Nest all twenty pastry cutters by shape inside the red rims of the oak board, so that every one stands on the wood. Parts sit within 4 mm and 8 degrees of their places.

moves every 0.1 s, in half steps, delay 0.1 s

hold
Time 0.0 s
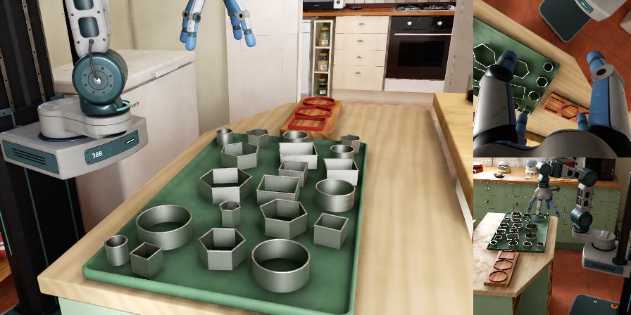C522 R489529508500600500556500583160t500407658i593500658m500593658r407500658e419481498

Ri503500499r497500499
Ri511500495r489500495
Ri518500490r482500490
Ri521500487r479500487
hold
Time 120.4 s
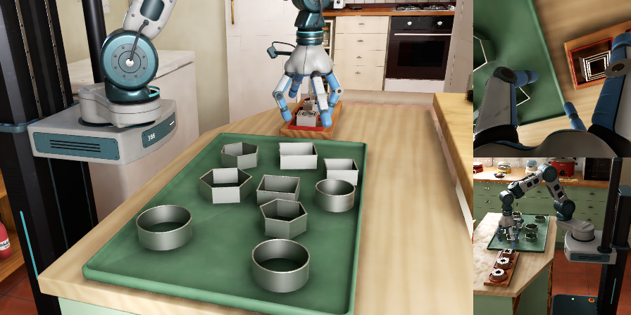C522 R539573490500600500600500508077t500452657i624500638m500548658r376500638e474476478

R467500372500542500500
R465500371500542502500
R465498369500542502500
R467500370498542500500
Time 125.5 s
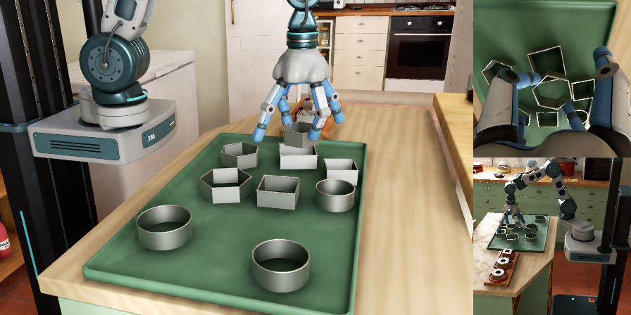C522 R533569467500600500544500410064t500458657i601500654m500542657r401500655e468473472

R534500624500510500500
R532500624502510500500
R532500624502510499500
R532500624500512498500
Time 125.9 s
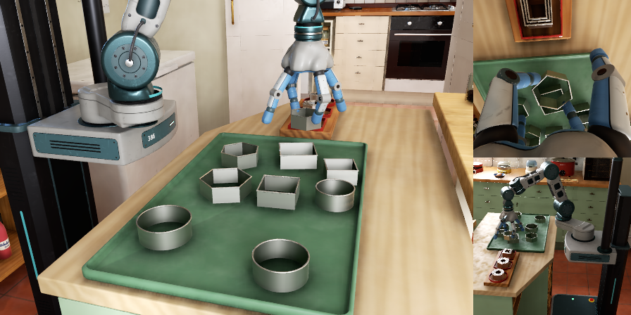C522 R540569494500600500537500407064t500458657i597500656m500542657r402500656e475474483

R532500624500512500500
R532498624502510500500
R532500624502510500500e545520559
R532500624500510498500
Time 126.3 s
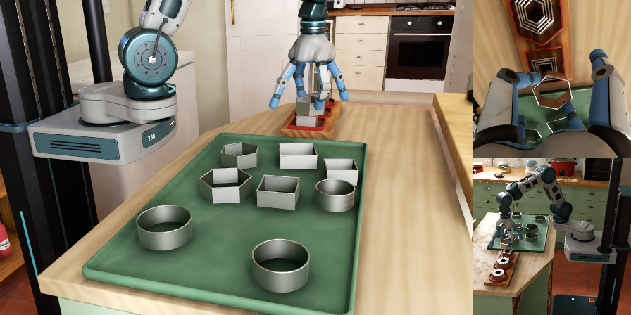C522 R547569520499600500529500404064t500458657i597500656m500542657r402500656e485477496

R531502615500510498500
R527502604500510498500
R521504580500508500500
R515504555
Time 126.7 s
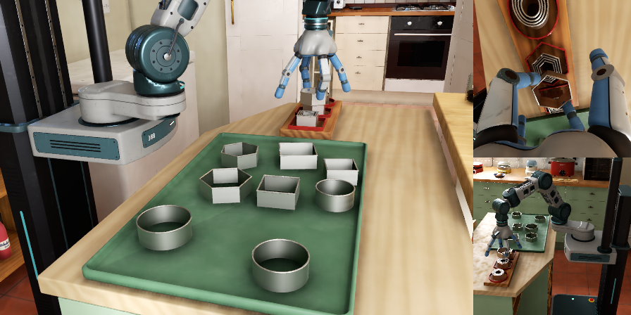C522 R553570542500600499522499402064t500458657i597500656m500542657r402500656e493481509

R510504534502502499500
R506504518
hold
R500502502
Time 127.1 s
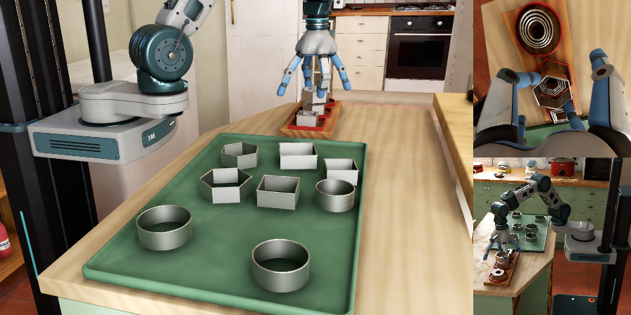C522 R554570547500600500521500402064t500458657i597500656m500542657r402500656e495483512

hold
hold
hold
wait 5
R500510500500502500500
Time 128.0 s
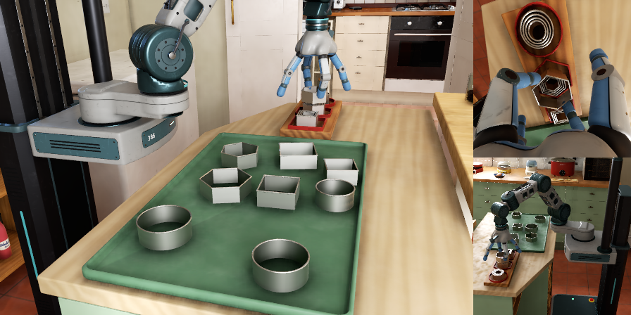C522 R554571547500600500521500402064t500458657i597500656m500542657r402500656e495482512

R500522500
R500534500
R498540500
R500534500
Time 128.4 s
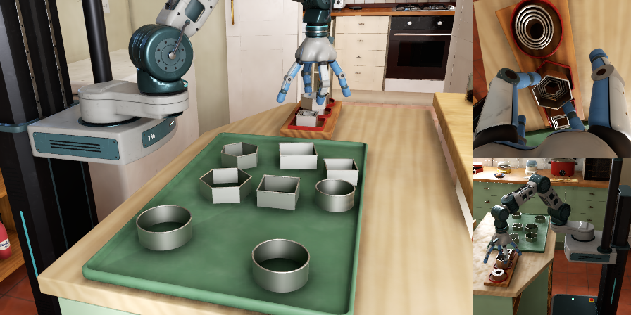C522 R554577547500600500520500402064t500458657i597500656m500542657r402500656e497484513

R500524500
hold
hold
hold
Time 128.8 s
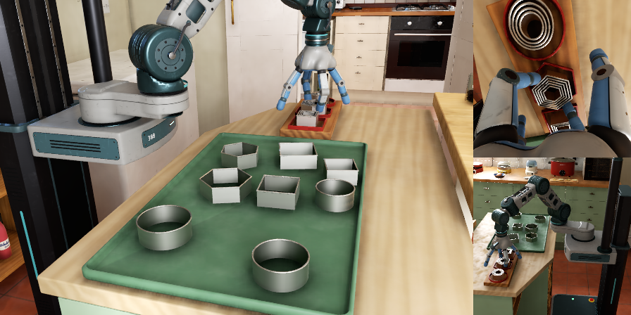C522 R554580547500600500520500402065t500458657i597500656m500542657r402500656e497485514

R500500500t500504499m500493498
Rt500501500m500499500
Rt500498500m500502500
Rt500496500m500504500
Rt500495500m500504500
Rt500497500i503500498m500504500r497500498
Rt500498500i515500492r486500492
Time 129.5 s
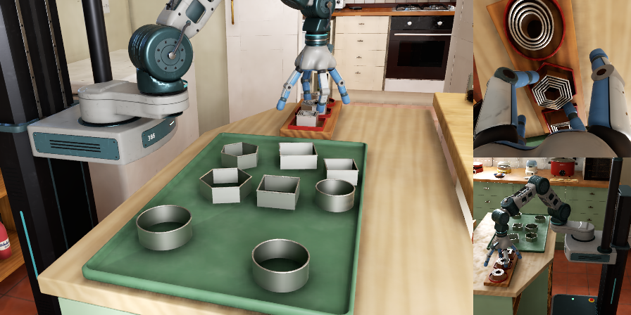C522 R554580547500600500520500402074t500453657i598500656m500546658r402500656e497485514

Ri517500490r483500489
R500490500i516500490r485500491
R500472500i509500493r488500491
R499462489i506500495r490500492
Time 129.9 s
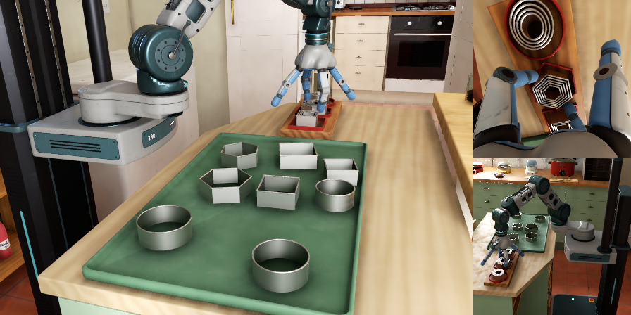C522 R554578547500600500520500402076t500452657i616500645m500548658r383500644e497484513

R496466468i506500495
R493478438i505500495r496500496
R492490409i505500495
R489496390500498500500
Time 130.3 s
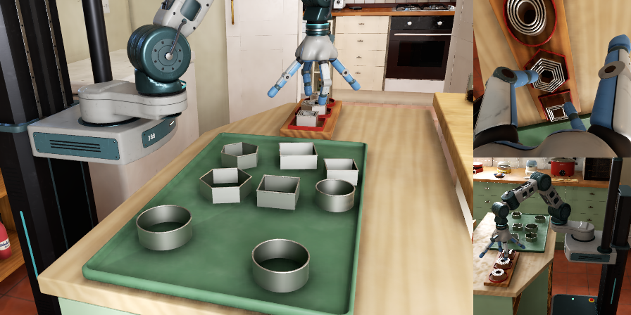C522 R553573536500600500520500402076t500452657i622500640m500548658r377500639e493481506

R487498379e472488431
R486500375498498501500e472494431
R486500375498496501500
R486500375
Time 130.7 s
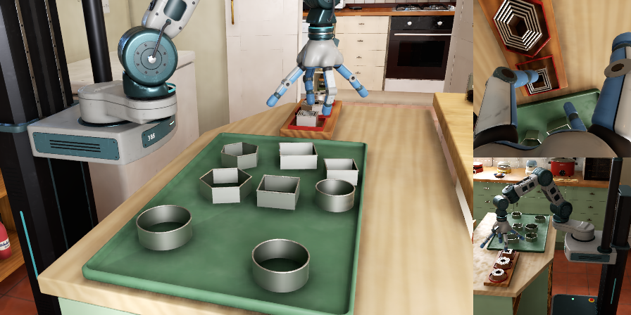C522 R550573509500600500522500403076t500452657i624500638m500548658r376500638e486478491

R486500375500498500500
R486500375500498500500
R486500375
R488500375500498500500
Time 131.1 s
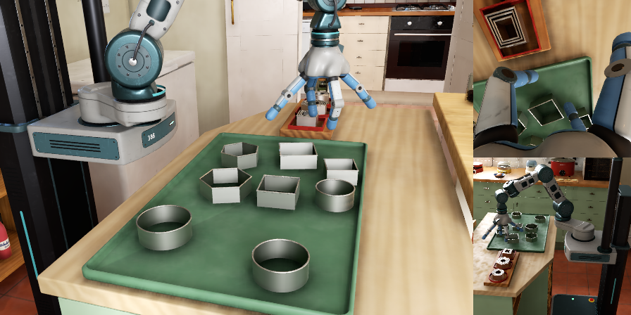C522 R547573483500600500524500403076t500452657i624500638m500548658r376500638e482477479

R488500375
R486500375498498501500
R486500375498498501500
R488498375500498500500
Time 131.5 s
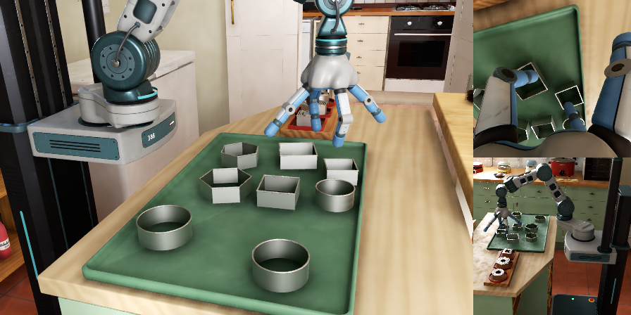C522 R545573456500600500526500403076t500452657i624500638m500548658r376500638e480479468

R486500375500498500500e494520443
R486504383e497524446
R489508398498498500500
R494514420
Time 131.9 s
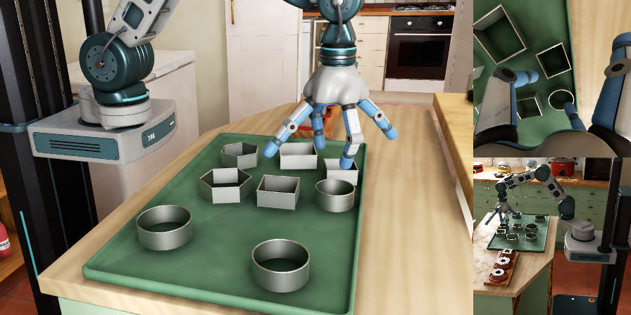C522 R542573431500600500527501404076t500452657i624500638m500548658r376500638e479483456

R496522443
R497522464
R497518481
R498510491
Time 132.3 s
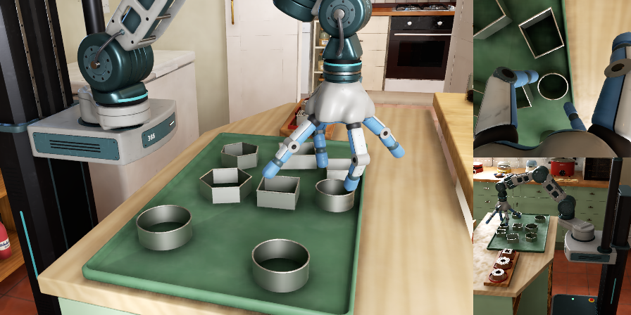C522 R541578422500600500528500404076t500452657i624500638m500548658r376500638e481486452

R500504498
hold
hold
hold
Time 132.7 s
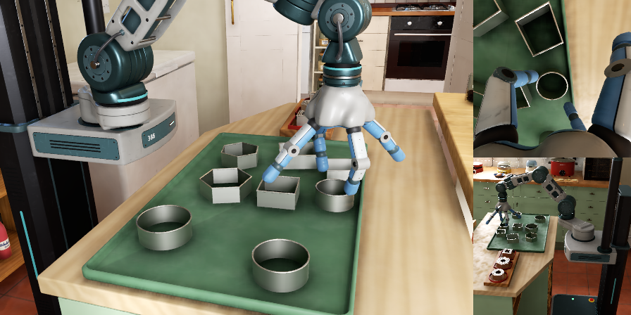C522 R541578422500600500528500404076t500452657i624500638m500548658r376500638e481487452

hold
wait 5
R498516500
R498530500
R500532500
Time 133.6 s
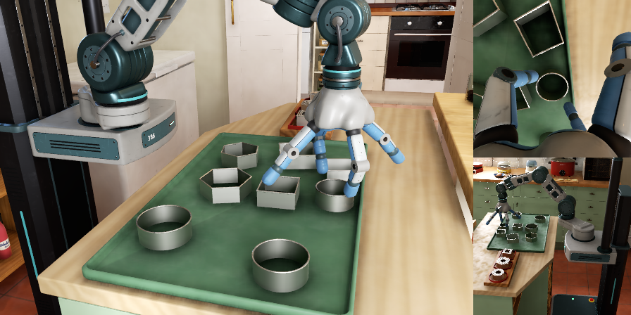C522 R541581422500600500528500404076t500452657i624500638m500548658r376500638e482487451

R500522500
R500510502
hold
R500500500
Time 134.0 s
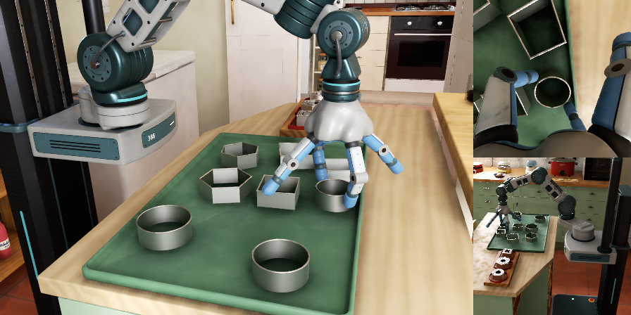C522 R541584422500600500528500404076t500452657i624500638m500548658r376500638e482488451

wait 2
Rt500504500m500495500
hold
Rt500504500m500495500
Rt500504500m500495500
Rt500504500m500495500
Rt500501500m500497499
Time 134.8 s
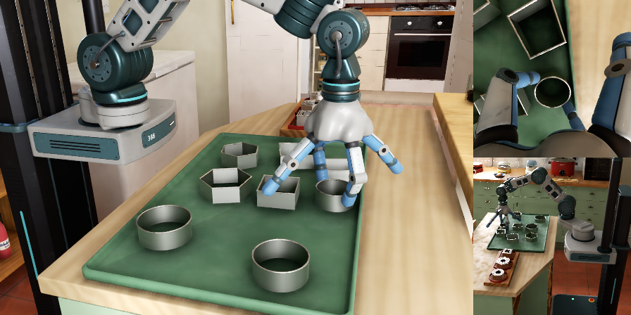C522 R541584422500600500528500404066t500457657i624500638m500542658r376500638e482488451

Rt500503499i499500502m500493498r503500502
Rt500507498i496500504m500488496r506500505
R500490500t500508498i493500506m500487497r507500506
R500470500t500508498i493500506m500487497r507500505
R501450504i493500505r507500505
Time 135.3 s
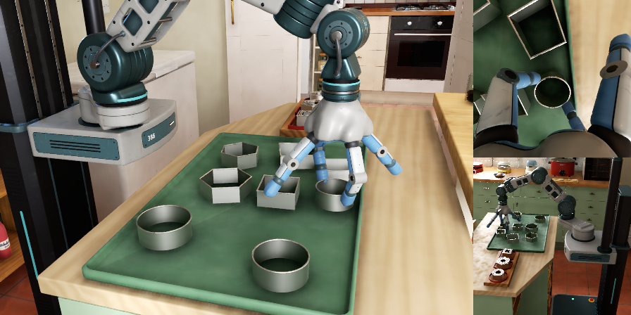C522 R541583422500600500528500404064t500458657i619500642m500541657r382500643e482487452

R501440511i493500505r507500505
R505444530t500508498i493500505r507500505
R508456558i493500505r507500504
R514474590i493500505r507500504
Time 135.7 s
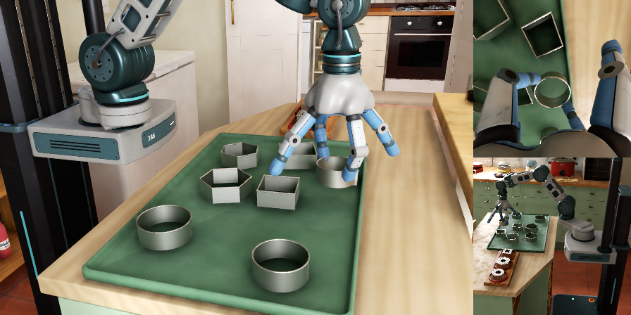C522 R542571426501600500527500404064t500458657i611500648m500541657r390500649e479482456

R518488614i493500504r507500504e498484547
R519498629
R518500631i496500502r505500503
R520500633i495500502r505500503
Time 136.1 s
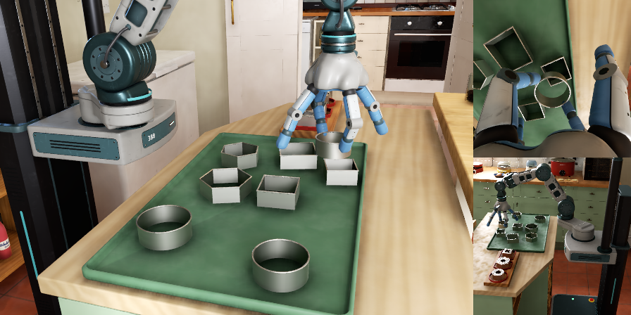C522 R545569451500600499527499404064t500458657i603500653m500541657r398500653e479479468

R520500631
R518500631502498500500i495500502
R518500631
R520500631
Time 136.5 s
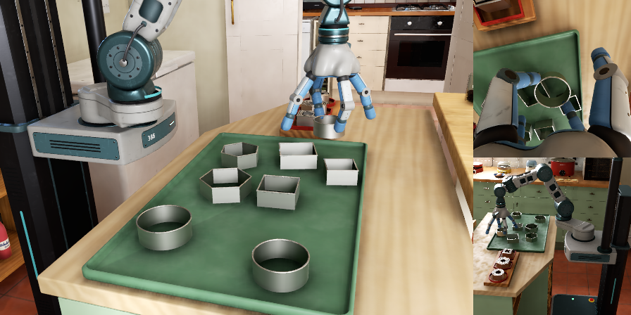C522 R549569479500600500528500404064t500458657i598500655m500541657r402500656e483477480

R518500631
R518498631e527510556
R518498631
R518500631
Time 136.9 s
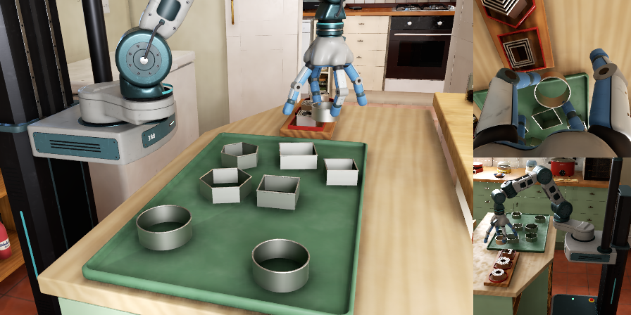C522 R553569507500600500528500404064t500458657i597500656m500541657r402500656e489479492

R520500631
R520500631
R519500629
R518500631
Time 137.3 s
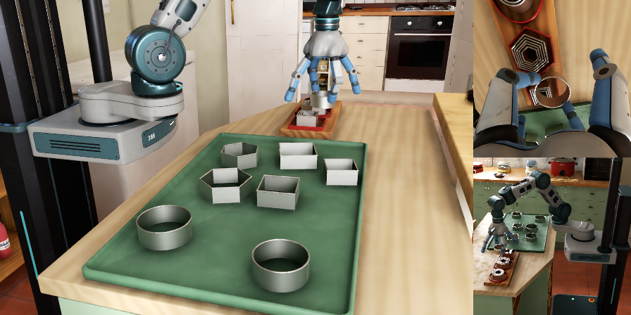C522 R557569535499600500528500404064t500458657i597500656m500541657r402500656e496483508

R518500631
R518502622
R516502607e527536571
R512504583
